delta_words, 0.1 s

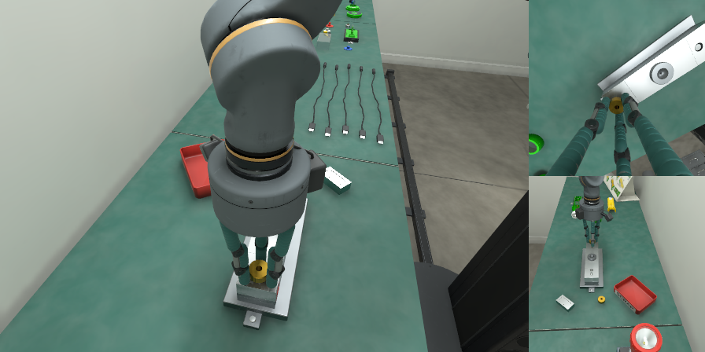R 0 380 233, 1 100 1, 11 -1 99, 28. Camera 462, 1 66 75, 100 -2 0

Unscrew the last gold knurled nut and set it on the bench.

R cw 11 open 15
